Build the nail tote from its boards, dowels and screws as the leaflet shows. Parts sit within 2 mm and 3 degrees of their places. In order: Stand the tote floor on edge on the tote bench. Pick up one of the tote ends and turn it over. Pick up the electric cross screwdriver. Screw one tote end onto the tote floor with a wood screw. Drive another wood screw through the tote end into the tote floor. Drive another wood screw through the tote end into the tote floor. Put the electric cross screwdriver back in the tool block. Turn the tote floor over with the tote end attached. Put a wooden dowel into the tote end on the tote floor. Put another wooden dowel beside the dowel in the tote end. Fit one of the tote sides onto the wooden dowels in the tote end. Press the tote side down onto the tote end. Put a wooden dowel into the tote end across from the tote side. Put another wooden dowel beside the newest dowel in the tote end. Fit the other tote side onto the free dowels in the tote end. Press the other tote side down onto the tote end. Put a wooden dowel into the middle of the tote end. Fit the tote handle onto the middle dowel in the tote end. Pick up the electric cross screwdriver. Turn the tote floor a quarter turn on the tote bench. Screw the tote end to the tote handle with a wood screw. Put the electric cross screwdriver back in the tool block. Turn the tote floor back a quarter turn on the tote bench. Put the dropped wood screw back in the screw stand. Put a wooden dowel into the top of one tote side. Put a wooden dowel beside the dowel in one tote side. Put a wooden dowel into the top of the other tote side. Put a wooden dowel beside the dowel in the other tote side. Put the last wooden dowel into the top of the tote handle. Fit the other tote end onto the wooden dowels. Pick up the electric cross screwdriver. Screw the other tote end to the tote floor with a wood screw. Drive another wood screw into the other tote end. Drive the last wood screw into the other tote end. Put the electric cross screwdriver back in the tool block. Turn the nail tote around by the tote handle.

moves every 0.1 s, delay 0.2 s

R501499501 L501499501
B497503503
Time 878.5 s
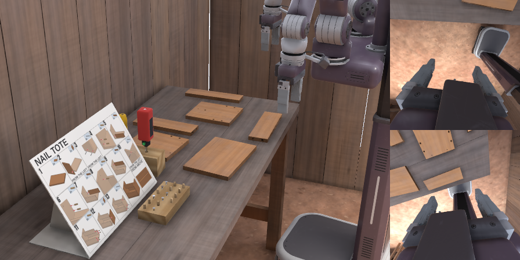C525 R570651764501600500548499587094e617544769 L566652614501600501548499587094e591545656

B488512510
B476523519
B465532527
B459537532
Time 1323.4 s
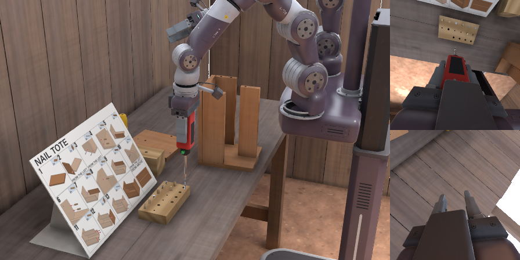C525 R473627703413538469504442419045e580563713 L491668592499600500534500594046e540563608

R517513477516477500500
R519514479516476500500
R521515481516476500500
R523516484516476500500
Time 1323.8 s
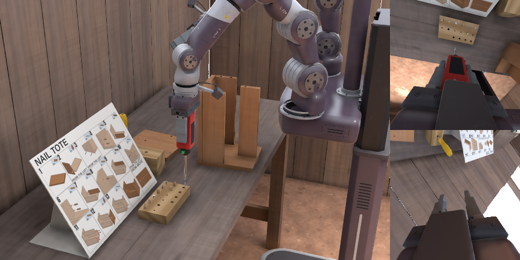C525 R480632693426547451534463413045e578563713 L491668592499600500534500594046e540563608

R525517487516476499500
R526519490516476499500
R527520494516476498500
R529520498516476498500
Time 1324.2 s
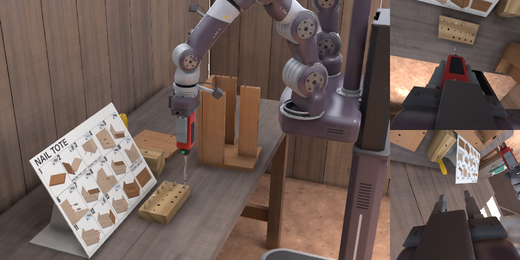C525 R489639687445559441562482424045e577563713 L491668592499600500534500594046e540563608

R529520501516476498500
R529520505516477497500
R529520509516477496500
R525520508514480497500
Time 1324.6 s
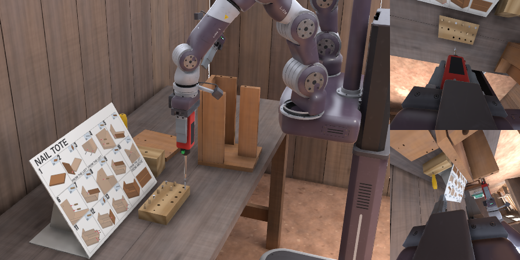C525 R501648687467574442585496447045e575563714 L491668592499600500534500594046e540563608

R520521506511483497500
R513519502508489498500
R506513499504494499500
R503507498
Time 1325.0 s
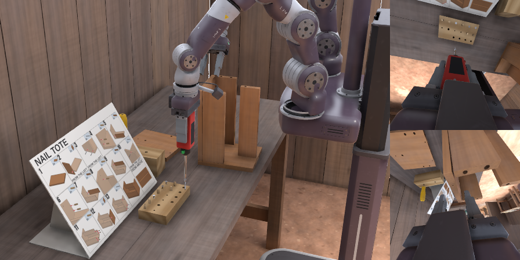C525 R509656689483584448595500469045e573564713 L491668592499600500534500594046e540563608

hold
hold
hold
hold
hold
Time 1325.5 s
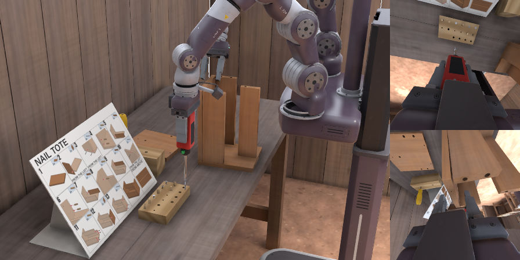C525 R509658688485585449596500471045e572565713 L491668592499600500534500594046e540563608

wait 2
R500502499
R499507495
R497514491
R496519488
R496521487
R497521487
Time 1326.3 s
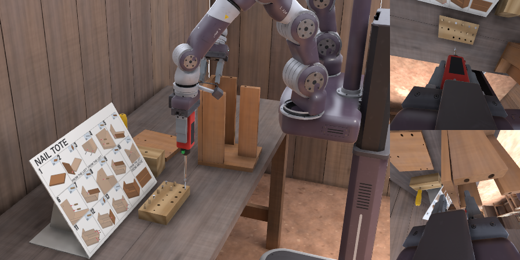C525 R508663685485585449596500471045e568568711 L491668592499600500534500594046e540563608

R498517490
R499511493
R501505497
hold
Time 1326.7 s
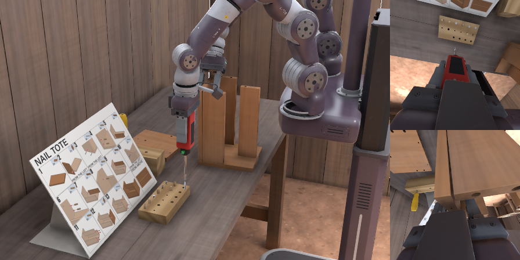C525 R506671680485585449596500471045e563572709 L491668592499600500534500594046e541563608

hold
hold
R501499501501500500460
R501499501501500500460
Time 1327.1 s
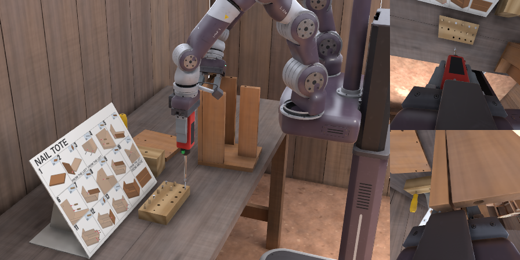C525 R506672680485585449596500471045e563572709 L491668592499600500534500594046e541563608

R501499500500500500463
hold
hold
hold
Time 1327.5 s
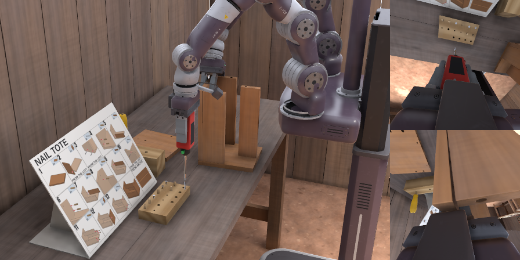C525 R506672680485585450596499471020e563572709 L491668592499600500534500594046e541563608

R503497507497500502506
R506494515493500504500
R509491525488500505500
R512490534484500506500
R514491539483500507506
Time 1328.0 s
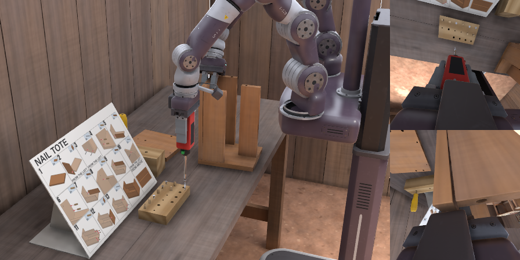C525 R507670683483581444596500471021e564572714 L491668591499600500534500594046e541563608

R514494539483500507500
R514497538484500507500
R513500538484499507500
R514503539485499506500
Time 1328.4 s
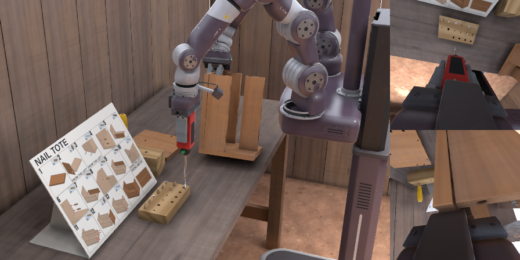C525 R512667698477563425596499470021e565577728 L491668592499600500534500594046e541563608

R514506539487500506500
R514510540489500505500
R514513539492500504500
R513517538
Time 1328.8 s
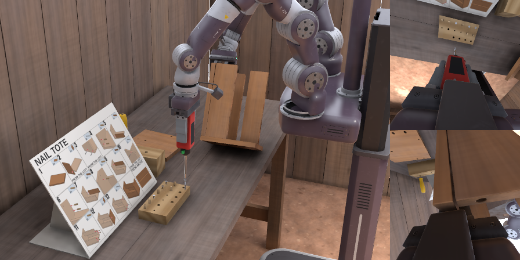C525 R517668714474543414596499471021e564587744 L491668592499600500534500594046e540563608

R513520537
R512523536501500501500
R512524535
R511527533
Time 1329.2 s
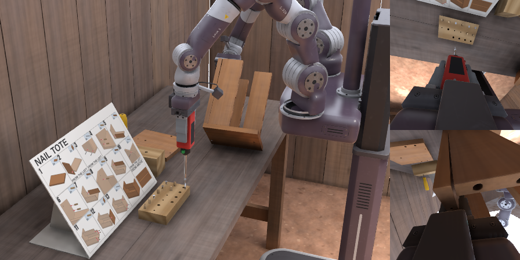C525 R521675730473537411596499471021e565598756 L491668592499600500534500594046e541563608

R511529531
R510531530
R509532527
R508533524
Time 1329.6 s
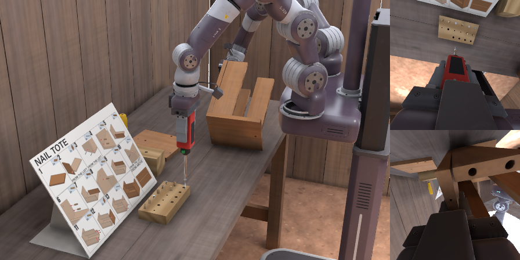C525 R525687744474536410596499471021e567612766 L491668592499600500534500594046e541563608

R508532521
R506528517
R505523514
R504517511
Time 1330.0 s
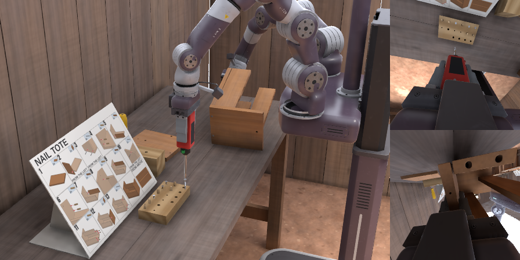C525 R528701753474536410596499471021e568627771 L491668592499600500534500594046e541563608

R503511508
R502505505
hold
hold
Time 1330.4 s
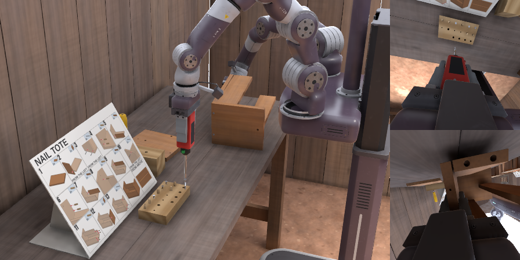C525 R530708757473536411596499471021e569634772 L491668592499600500534500594046e541563608

hold
R501499501
R500501501
R500502501
R500503501
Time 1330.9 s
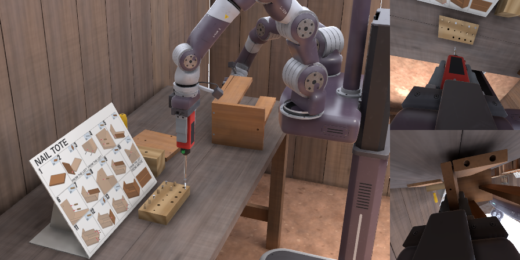C525 R530708757473537411596500471021e569634773 L491668592499600500534500594046e541563608

R501503500
R501504500
R500504499
R500504499
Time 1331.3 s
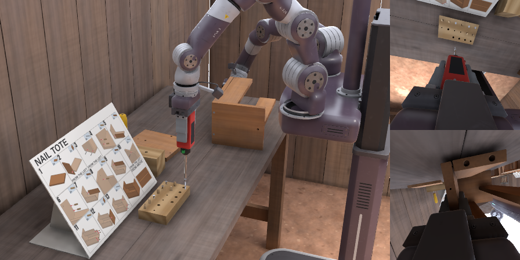C525 R530710757474537411596499471021e569636773 L491668592499600500534500594046e541563608

R500504498
R501504498
R501498499500500500500
R501498498
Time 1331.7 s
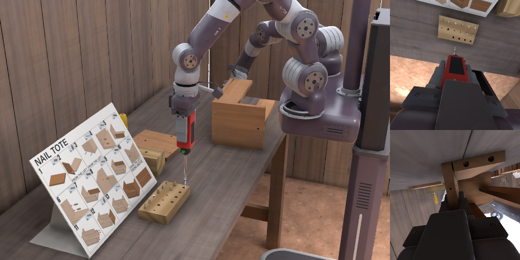C525 R530712758474537411596500472021e569638773 L491668592499600500534500594046e541563608

hold
hold
hold
hold
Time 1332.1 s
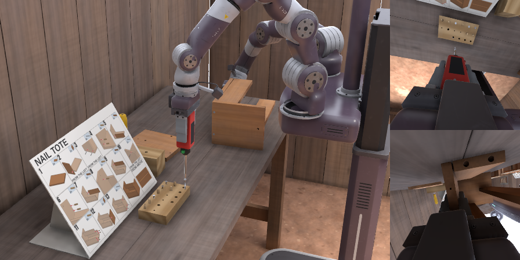C525 R529712758474537411596499472020e569637773 L491668592499600500534500594046e541563608

R501499498501501501520
R501499497
hold
hold
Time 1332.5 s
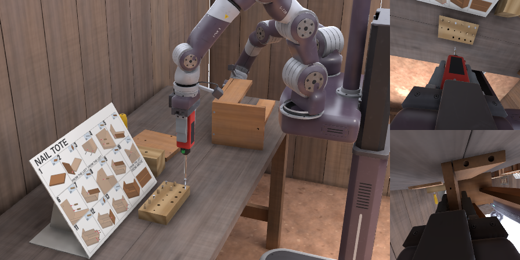C525 R530712757473538411596500471040e569637773 L491668592499600500534500594046e541563608

R501499501 L501499500500500501500
R502498504 L501502501499501504500
R503496507500500500503 L501505501497502509500
R504494510 L500509500494504515500
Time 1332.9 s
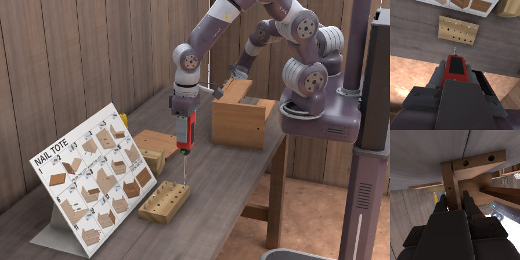C525 R530711758473538411596500471040e570637773 L491668592497600499535502594046e541563608

R506493513 L499510498492505520500
R508492519499500499500 L496508495491504524500
R509490521499501498500 L494504491491503525500
R510490519498501496500 L493502490493502525500
